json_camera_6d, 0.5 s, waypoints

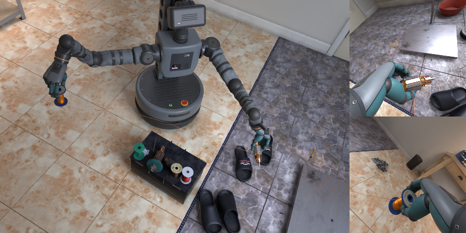R -505 -104 1295, -24 68 69, -24 65 -72, 27, tips 16 24 123, 24 70 125, 7 63 125, -10 43 55, -22 42 50. L 420 163 1514, -25 83 49, -91 -4 -41, 34, tips 14 -20 125, 24 -70 126, 6 -68 126, -10 -43 56, -22 -42 51. Camera 1595, 11 -62 -78
{"right": {"position": [-0.505, -0.104, 1.295], "rotation": [0.942, 0.335, -0.005, -0.236, 0.653, -0.719], "gripper": 0.027, "thumb": [0.016, 0.024, 0.123], "index": [0.024, 0.070, 0.125], "middle": [0.007, 0.063, 0.125], "ring": [-0.010, 0.043, 0.055], "little": [-0.022, 0.042, 0.050]}, "left": {"position": [0.420, 0.163, 1.514], "rotation": [0.322, 0.552, -0.769, -0.912, -0.038, -0.409], "gripper": 0.034, "thumb": [0.014, -0.020, 0.125], "index": [0.024, -0.070, 0.126], "middle": [0.006, -0.068, 0.126], "ring": [-0.010, -0.043, 0.056], "little": [-0.022, -0.042, 0.051]}}

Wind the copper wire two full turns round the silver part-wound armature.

{"right": {"position": [-0.520, -0.102, 1.300], "rotation": [0.931, 0.366, -0.006, -0.261, 0.653, -0.711], "gripper": 0.013, "thumb": [0.017, 0.050, 0.116], "index": [0.022, 0.055, 0.122], "middle": [0.006, 0.052, 0.120], "ring": [-0.010, 0.043, 0.055], "little": [-0.022, 0.042, 0.050]}, "left": {"position": [0.418, 0.146, 1.504], "rotation": [0.491, 0.522, -0.697, -0.747, -0.159, -0.645], "gripper": 0.019, "thumb": [0.018, -0.057, 0.112], "index": [0.022, -0.051, 0.120], "middle": [0.006, -0.051, 0.119], "ring": [-0.011, -0.043, 0.056], "little": [-0.021, -0.041, 0.052]}}
